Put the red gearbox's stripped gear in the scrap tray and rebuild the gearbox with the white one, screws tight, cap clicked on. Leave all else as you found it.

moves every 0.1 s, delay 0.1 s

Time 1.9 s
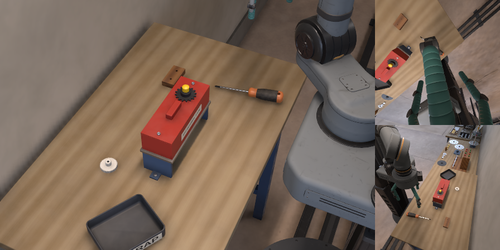C548 R546686523500600500544500590128e573601472

hold
B500505500
B500517501
B500533502
B500546502
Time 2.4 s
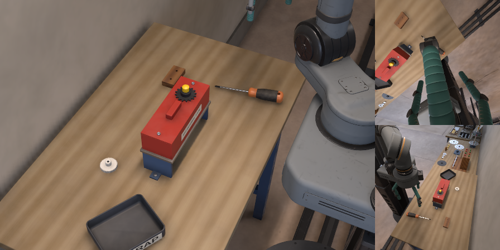C548 R544686520500600499544501590128e571601470

B500552502
B500550502
B500542502
B500530501
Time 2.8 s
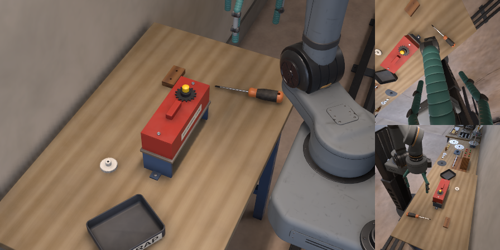C548 R532686497500600500543500590128e560601446

B500514501
hold
hold
hold
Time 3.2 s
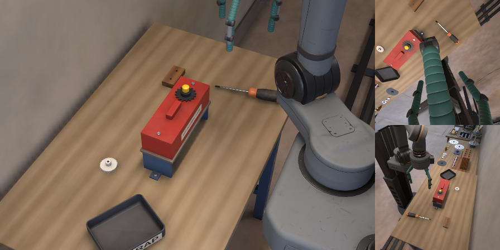C548 R531686494500600500543500590128e558601443

hold
hold
hold
hold
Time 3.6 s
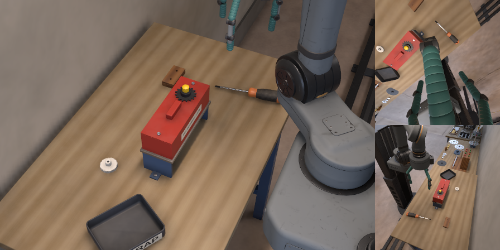C548 R531686494500600500543500590128e558601443

R493502498500497500460
R483504495500493500460
R470506492500487500460
R459509489500482500460
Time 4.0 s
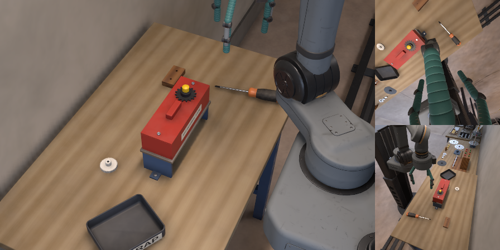C548 R526687493500600500536500593118e557601444

R453511487500480500460
R451511486500479501460
R454513488500480501460
R461518490500483501460
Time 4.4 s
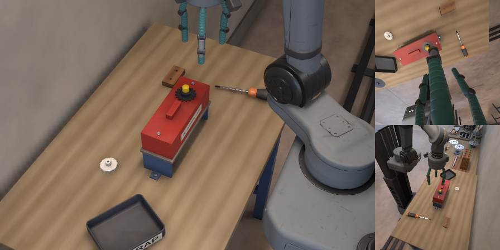C548 R505692487501600500506500600082e546601447

R475527493500489501460
R488534497500495501460
R496529499500499501468
R500520500
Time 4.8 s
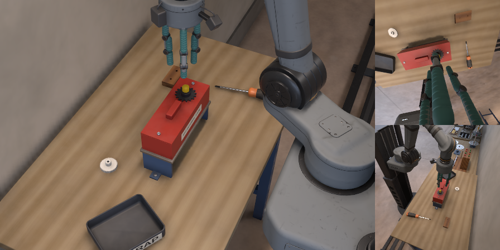C548 R496704485501600499492501600046e536603451

R501510501501500501500
hold
hold
hold
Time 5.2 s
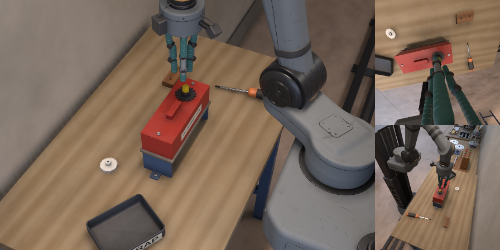C548 R496708485500600500492500600028e534604452

hold
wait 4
R502507500
R504515501
R505525502500501500500
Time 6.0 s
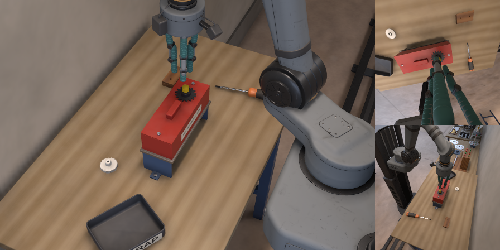C548 R496709485500600500492500600028e534604452

R505530502
R503524501
R501515500500500501472
R501508500
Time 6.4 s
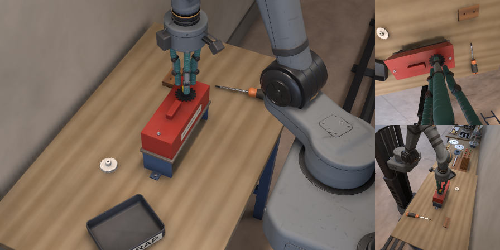C548 R498721485500600500493500600028e530607457

R501503500500500500500
hold
hold
R501494500
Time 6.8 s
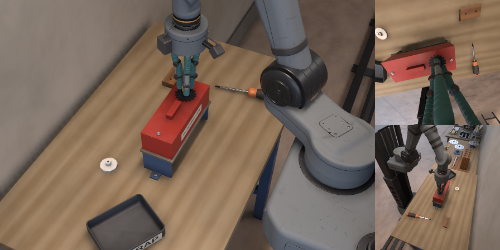C548 R498722485500600500493500600017e529607458

R501488500
R503480499
R506481498
R513492497
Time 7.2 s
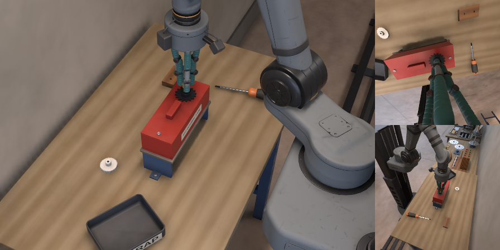C548 R498718485500600500493500600016e532606456

R523504495
R533515492
R538521491
R530520492
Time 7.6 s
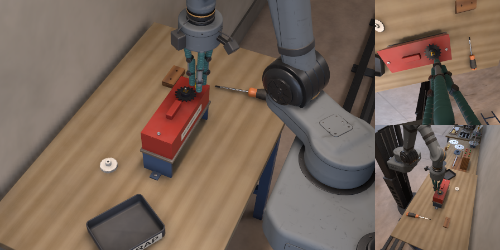C548 R508719483500600500493500600016e538604454

R518515495
R512513497
R512512497
R512512498e504503510
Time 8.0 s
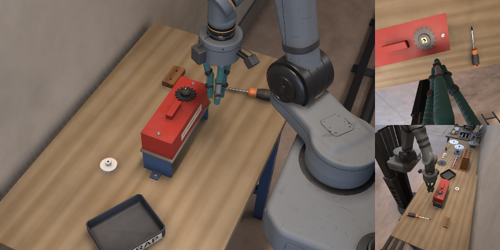C548 R518726480500600500492500600016e540604456

R513514498e510505515
R517519496e512509519
R521523494e511512518
R524527493e508516516
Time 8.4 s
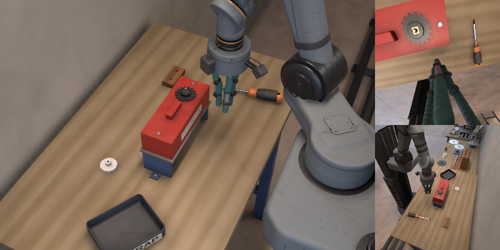C548 R524733479501600500493500600016e543606462

R528532492e506520515
R530535492e502525515
R527533494
R521528495
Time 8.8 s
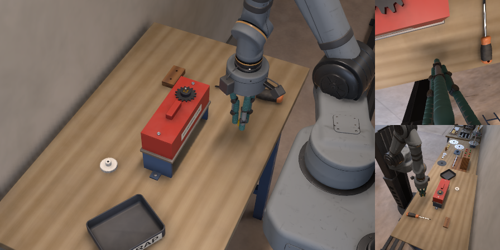C548 R536747476500600500493500600016e545615469

R511523496
R504519498
R500513500
R500507500500500500511
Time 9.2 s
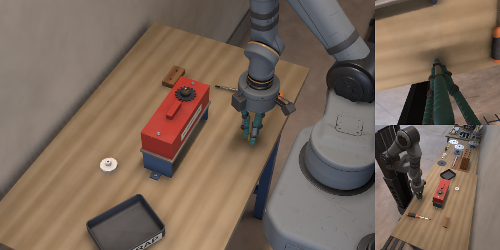C548 R542758474500600500493500600016e542625474

R500502500e533505477
R500500500
Re534502476
Re534503477
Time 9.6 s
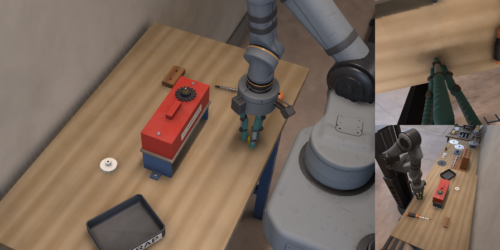C548 R542760474500600500492500600027e541627475

Re534503477
Re534503477
Re534503477
Re534503477
Re534503477
Re534503477
Re534503477
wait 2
R500492500
R499483500500500500510e515483489
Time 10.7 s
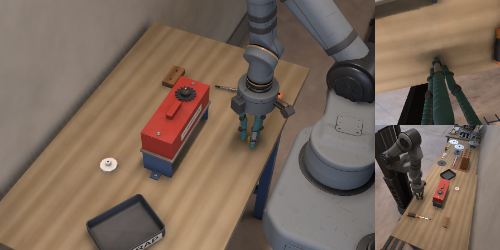C548 R542759474500600500493500600027e541627475

R495473502
R489465503e523472480
R477462505e524474476
R468461506e520482478
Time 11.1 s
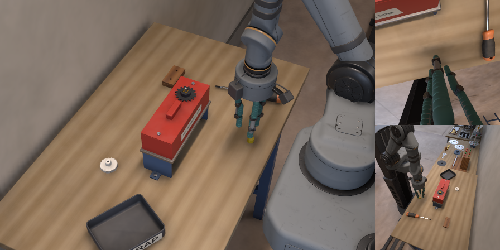C548 R536744476500600500493500600037e551614465

R466461508
R465462509
R464463509
R463463509
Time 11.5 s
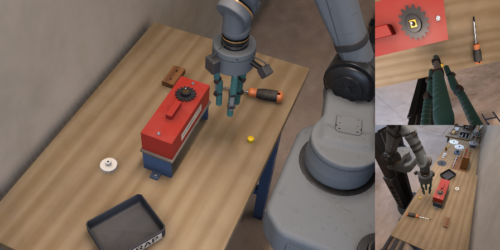C548 R523729479500600500493500600037e555609460

R460468509
R457477510
R459487510
R467496509
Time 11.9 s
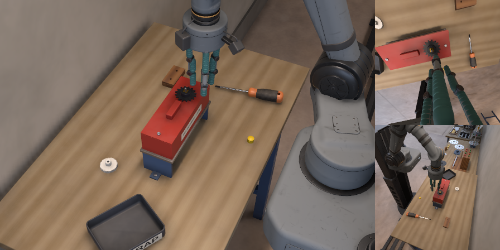C548 R506716483500600500493500600037e549608460

R479510506
R490521503
R496521501
R499515500501500501482
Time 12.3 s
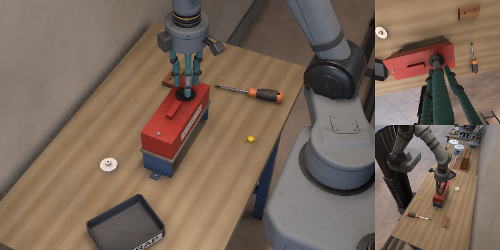C548 R498722485501600499493501600037e540612463

R500509500
R500503500500500500500
R500501500
hold
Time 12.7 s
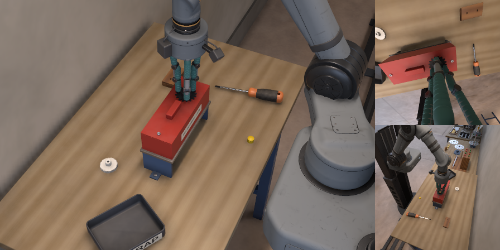C548 R498725486500600500493500600026e538614464

hold
R501493500
R501485500500500500490
R501477501
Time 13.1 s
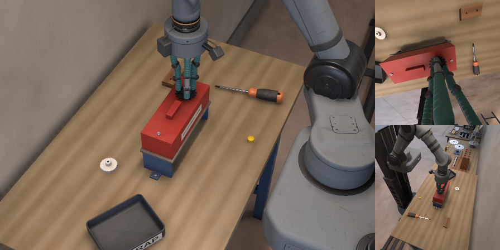C548 R498723486500600500493500600026e538613463

R501475505
R501484515
R503497526
R505509537
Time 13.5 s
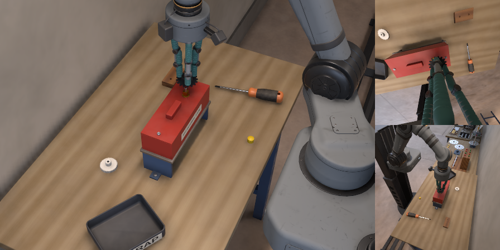C548 R499715490500600500492500600026e542611463

R506516544
R506522544
R505527539e495523527
R504535532
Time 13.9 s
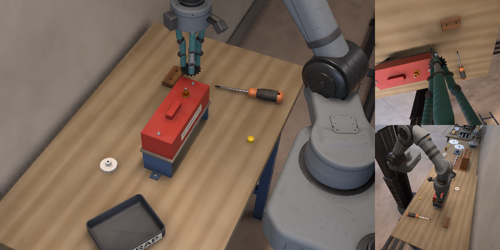C548 R502723508500600499493501600026e539617474

R504541527
R503544524
R503544523
R502542521
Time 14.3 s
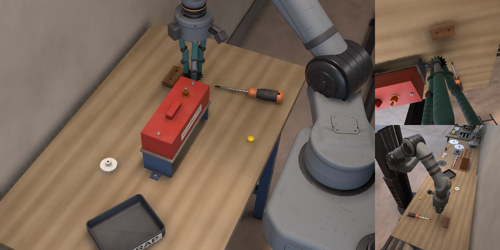C548 R503741520501600499493501600026e535629485

R502539517
R501530509
R500520503
R499511500
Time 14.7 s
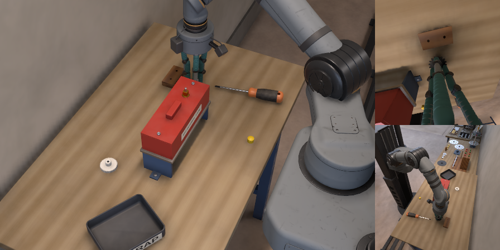C548 R504756526500600500492500600026e532641493

R499506500500500500512
hold
hold
hold
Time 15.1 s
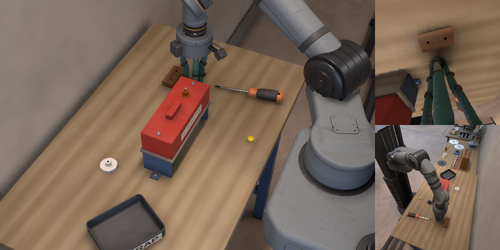C548 R504759526500600500492500600036e531643494

hold
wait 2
R501492500
R502484499500501500532
R506476499500505500500
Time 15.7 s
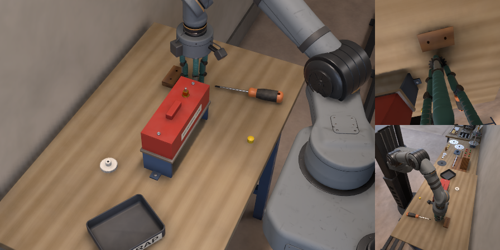C548 R504757526500600500493500600038e532642494

R513472499500510500500
R527477498500519500500
R540484496500527500500
R547488495500532500500
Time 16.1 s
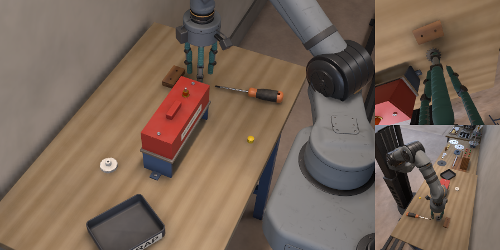C548 R511747525500600500509500600059e538633491

R549489495499535500500e537484495
R550490495499536500500
R551490495499535500500
R550490495499535500500
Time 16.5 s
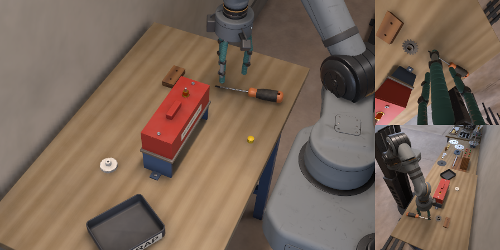C548 R532742523500600501558500582070e554625488

R549490495499535499500
R546490495500533499500
R541492496500529499500
R530500497499521500500
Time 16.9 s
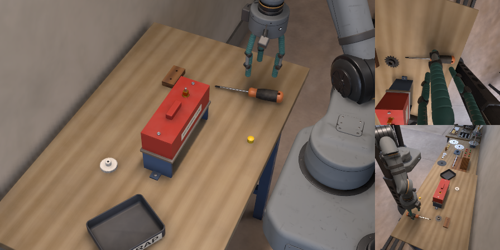C548 R554737520500600501591500542070e569618484

R518509498499513500500
R508515500500506499500
R502515500
R500509500
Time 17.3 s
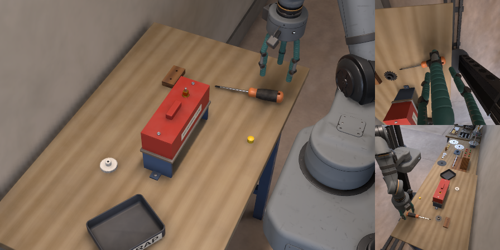C548 R563740519500600500598500520070e574619485

R500503500
R500500500500500500500
hold
hold
hold
